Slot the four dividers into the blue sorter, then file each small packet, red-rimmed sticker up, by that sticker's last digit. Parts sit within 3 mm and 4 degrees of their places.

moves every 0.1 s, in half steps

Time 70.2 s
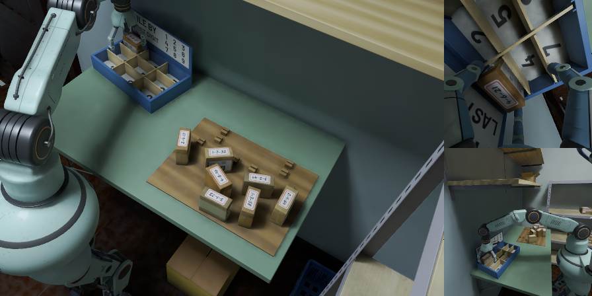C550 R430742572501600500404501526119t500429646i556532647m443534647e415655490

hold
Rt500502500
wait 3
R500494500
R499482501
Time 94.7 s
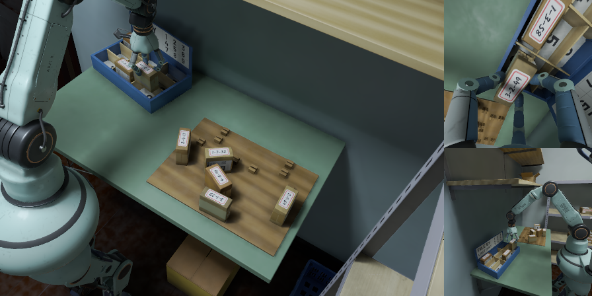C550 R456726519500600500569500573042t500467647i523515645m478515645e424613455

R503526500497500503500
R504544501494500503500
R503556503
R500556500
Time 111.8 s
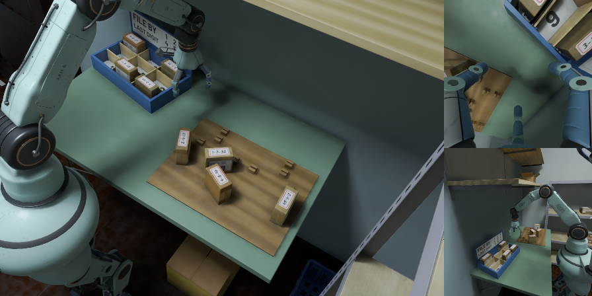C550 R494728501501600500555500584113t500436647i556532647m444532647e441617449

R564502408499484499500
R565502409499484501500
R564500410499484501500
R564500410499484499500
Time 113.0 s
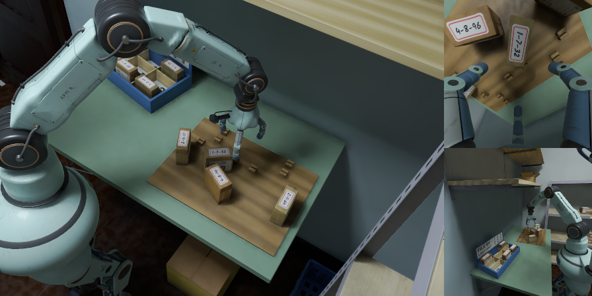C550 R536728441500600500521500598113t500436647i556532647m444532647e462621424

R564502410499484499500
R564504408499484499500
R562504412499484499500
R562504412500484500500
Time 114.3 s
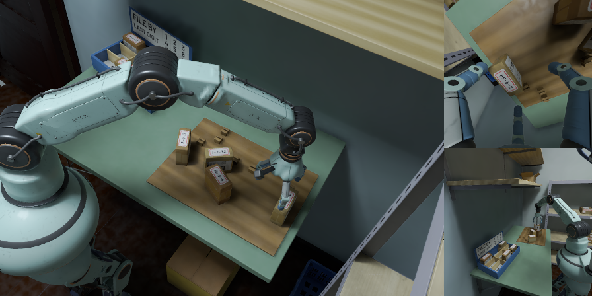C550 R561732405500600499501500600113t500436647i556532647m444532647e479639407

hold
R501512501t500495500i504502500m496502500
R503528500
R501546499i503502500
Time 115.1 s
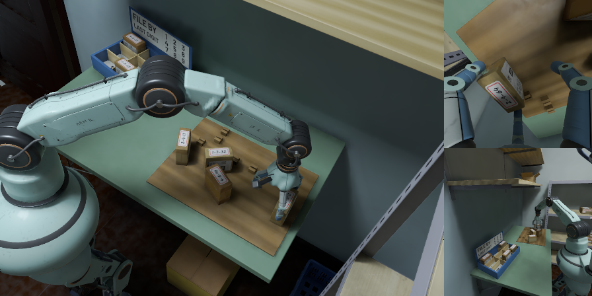C550 R561744405500600499501501600122t500431647i559534647m440534647e482644407

hold
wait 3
Rt500506500i491495500m509495500
hold
Ri496498500m504498500
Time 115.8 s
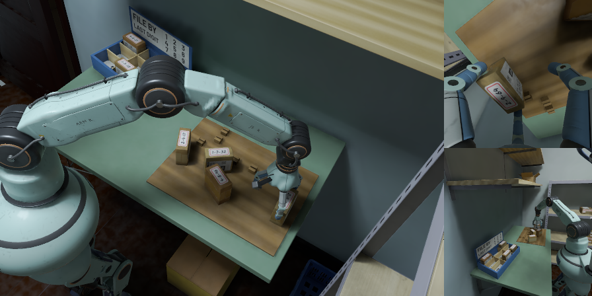C550 R561744405500600499501501600110t500435647i554531647m446531647e482644407

Ri497498500m503498500
Ri498499500
Rt500502500
Rt500504500m499500500
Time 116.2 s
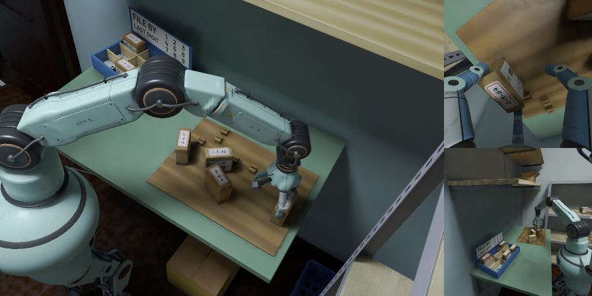C550 R561744405500600499501501600105t500437647i551529647m448530647e482644407

Rt500502500i498499500m503498500
Rt500503500i496498500m505497500
Rt500503500i495497500m507496500
R500496500t500504500
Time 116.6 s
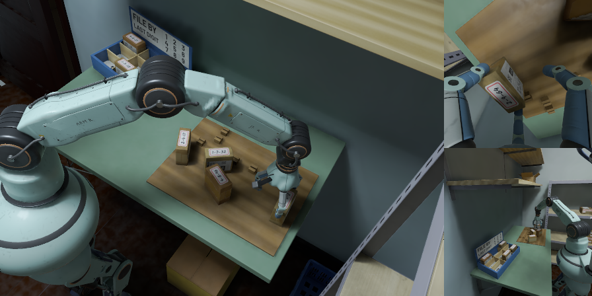C550 R561744405500600499501501600101t500438647i548527647m450530647e482644407

R500486500t500505500i497498500m505495500
R500468500t500504500m503495500
R500448500t500503500i500501500m502496500
R496426501500498500500t500502500i501501500
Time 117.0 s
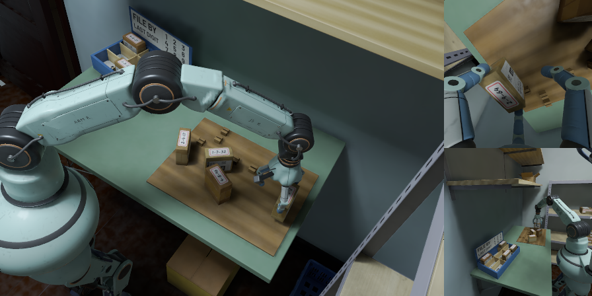C550 R561736405500600500501500600099t500439647i545526647m450531646e480641407

R489410505i502501500m501496500
R470410515500494500500t500502500i502501500m501497500
R443424530500486500500i502501500
R422446543500482500500t500502500
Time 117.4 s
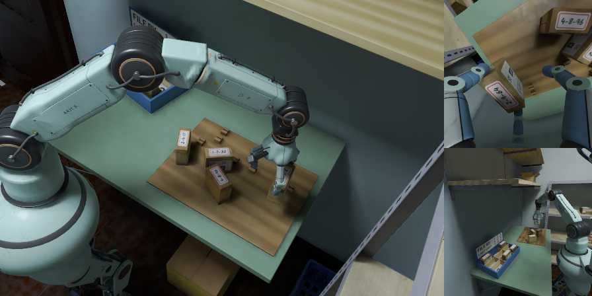C550 R555720408501600500496500600101t500438647i547527647m449530646e471628409

R409470549499480501500
R403488552499480501500m501498500
R406496552500480503500
R407500554501480501500
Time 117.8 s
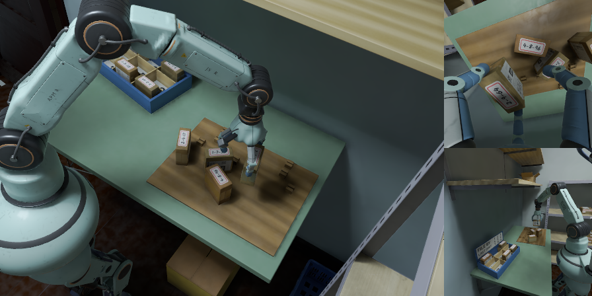C550 R532716421501600499479501598102t500438646i548528647m449530646e456613414

R407500557501480501500i501500500
R407500559499480501500
R409500561499480501500t500501500
R410500562501480501500
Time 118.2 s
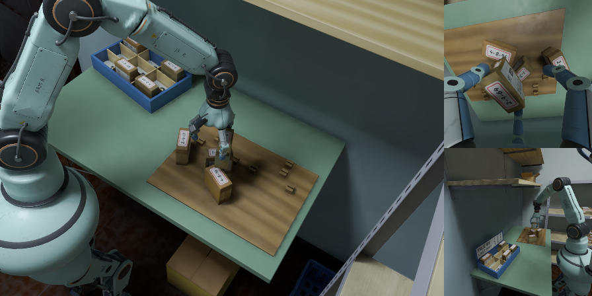C550 R512716434501600499464501593102t500438646i548527647m449530646e442605419

R411500564501478501500
R414500567501478501500
R415500571501480501500
R417500572500480503500
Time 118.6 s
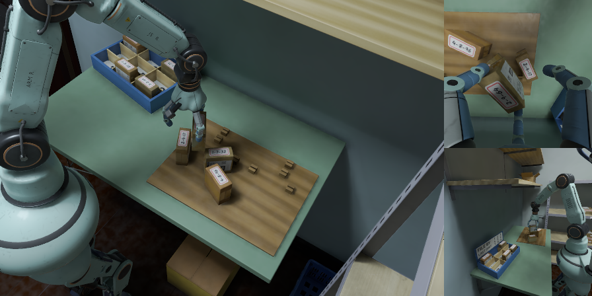C550 R493716449501600499450501587102t500438646i548527647m449530646e430600422

R418500574500480503500
R421500577501480501500
R424500577501480501500
R425498578501480501500
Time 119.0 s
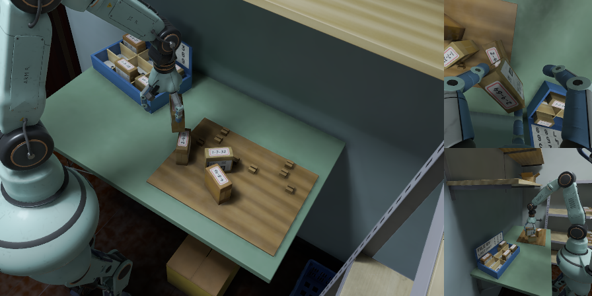C550 R476716466501600499437501578102t500438646i548527647m449530646e422598424

R428500581501480501500
R431500584501480501500
R431500587501480501500
R434498587501480501500
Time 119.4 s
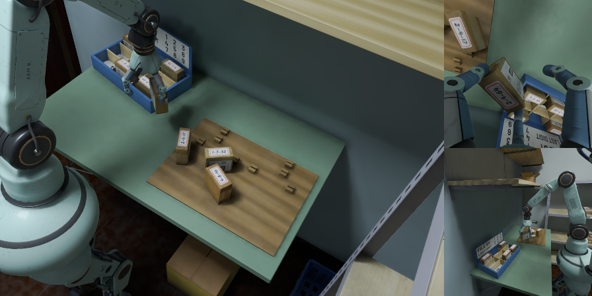C550 R460716484501600499426501567102t500438646i548527647m449530646e418598429

R436498590501478501500
R441500591501480501500
R442500592501480501500
R445500592501480501500
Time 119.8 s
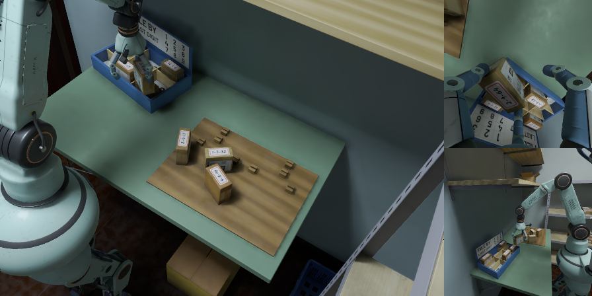C550 R447716504501600499416501555102t500438646i548527647m449530646e416601438

R446500594501480501500
R448500595501480501500
R449500600501478501500
R452500600501480501500
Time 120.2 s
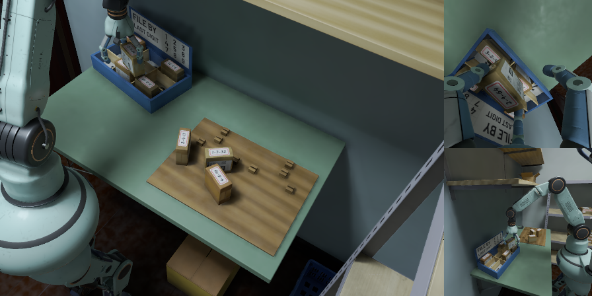C550 R435716525500600499409501541102t500438646i548527647m449530646e415607451

R453500601503480500500
R456500601503480500500
R456500601500480500500
R457504600500482500500
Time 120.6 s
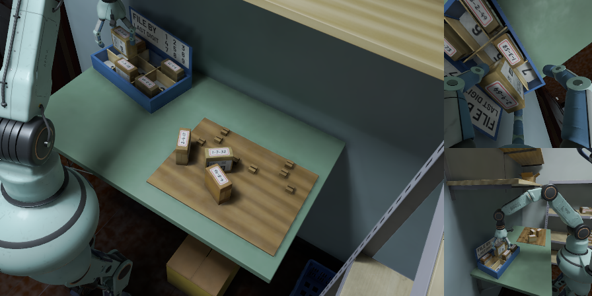C550 R426716547501600498404501527102t500438646i548527647m449530646e412618466

R460510597503488500500
R469522577503494500500
R482542545
R494548517
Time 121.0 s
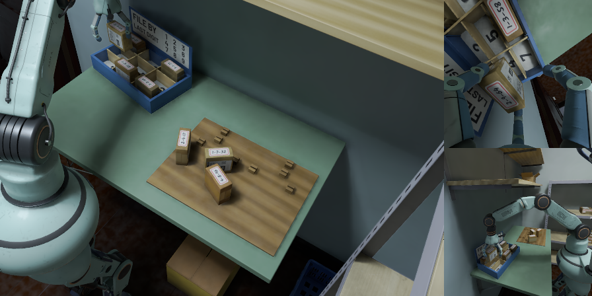C550 R420723560501600499403501523102t500438646i548527647m449530646e409631478

R499534504
R500520500
hold
hold
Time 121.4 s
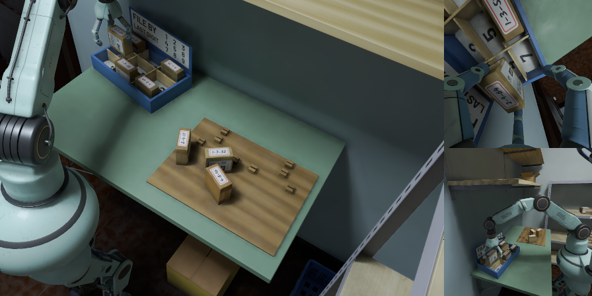C550 R420727561501600500403501523102t500438646i548527647m449530646e410633479

hold
hold
hold
R500512500
R500526500500502500500
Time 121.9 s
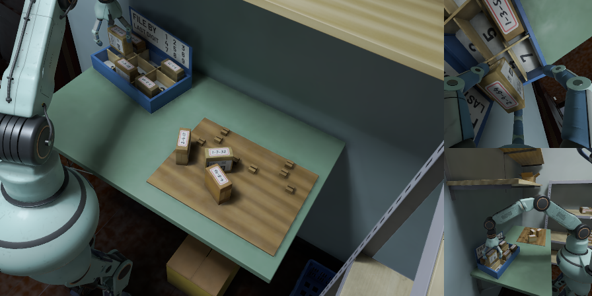C550 R420727561501600500403501523102t500438646i548527647m449530646e410633480

R499546499
R499560499
R500560500
R501546501
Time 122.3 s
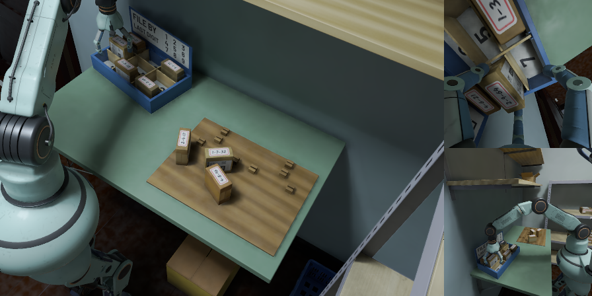C550 R420739561501600499403501524102t500438646i548527647m449530646e410638482

R500528500
R500518497
R501508499
R500502500
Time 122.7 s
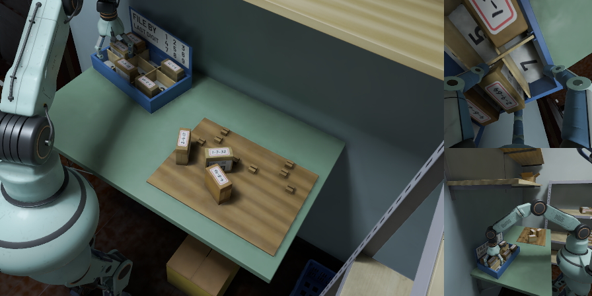C550 R420743560501600500403501524102t500438646i548527647m449530646e410640484

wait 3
Rt500501500m501499500
Rt500499500m500500501
Rt500498500i502501500m498501500
Rt500496500i504502500m496502500
Rt500491500i511506500m492504500
Rt500494500i510506500
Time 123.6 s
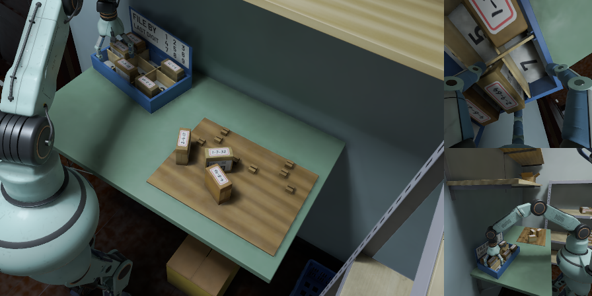C550 R420744560501600500403501524116t500431646i555531647m443533647e410640484

Rt500497500
Rt500501500
hold
hold
R500494500
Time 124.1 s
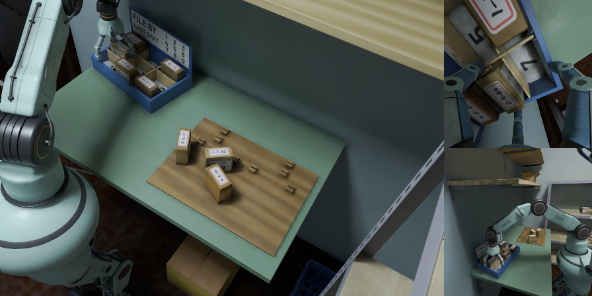C550 R420743560501600500403501524122t500431646i559534647m440535647e410640484

R500480500
R504460496
R509440486
R523438466500506500500
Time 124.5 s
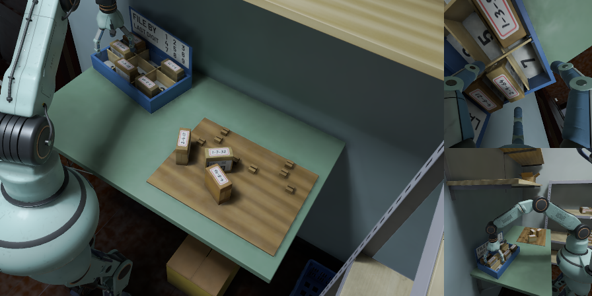C550 R421733558501600500403501524122t500431646i559534647m440535647e410635481

R542454437500514500500
R556472417500520500500
R561482410499522501500
R562488409497522500500
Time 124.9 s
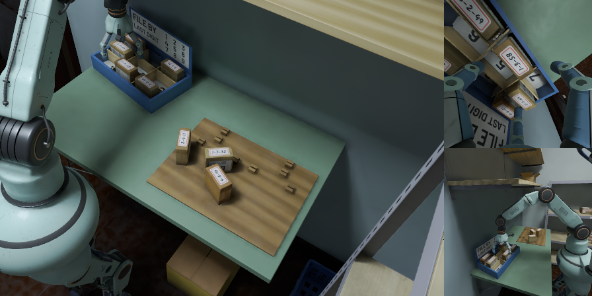C550 R433727541500600500408500539122t500431646i559534647m440535647e415621468

R559490412499522499500
R561490410500524500500
R559492412499522501500
R561492410497522500500
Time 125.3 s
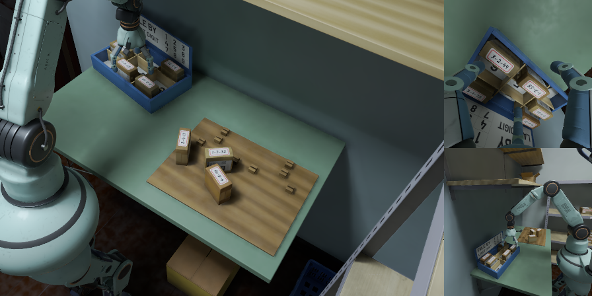C550 R447726521500600500416500554122t500431646i559534647m440535647e420612456

R562492409499524499500
R561492413499522499500
R561492410499522499500
R559492412497522500500
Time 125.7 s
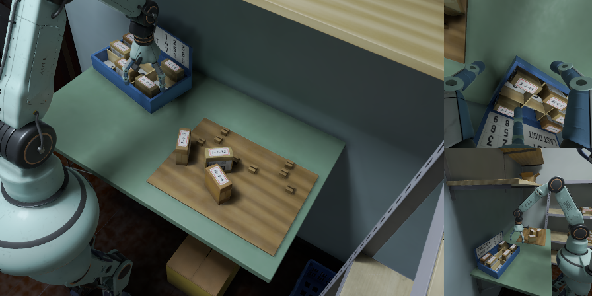C550 R460724501500600500426500568122t500431646i559534647m440535647e423606445

R561492413497522500500
R562492412499524499500
R561494410500524500500
R559494412500522500500
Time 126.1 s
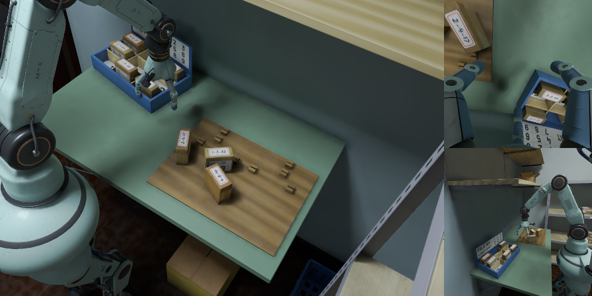C550 R472722484500600500438500578122t500431646i559534647m440535647e426603435

R562494412499522499500
R561494413497522500500
R559496415497522500500
R554498423499518499500
